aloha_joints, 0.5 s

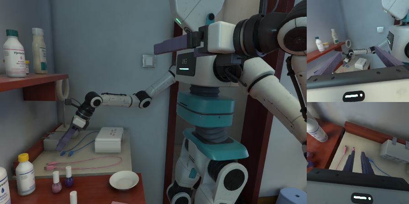R joints 47 3 -41 62 14 -68 29, 686 -67 72, 57 7 -82, 12 -99 0, 23. L joints -18 50 64 123 -35 84 -36, 286 287 484, 35 -93 -7, -93 -36 3, 128. Torso joints 393. Base. Camera 459 727 436, -23 -95 -19, -97 23 5
[-0.309, 0.866, 1.113, 2.155, -0.617, 1.461, -0.634, 1.00, 0.818, 0.053, -0.714, 1.088, 0.252, -1.182, 0.512, 0.18, 0.393, 0.000, 0.000, 0.000]

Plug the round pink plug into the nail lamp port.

[-0.308, 0.868, 1.113, 2.153, -0.616, 1.461, -0.633, 1.00, 0.835, -0.002, -0.707, 0.972, 0.220, -1.114, 0.506, 0.18, 0.392, 0.000, 0.000, 0.000]
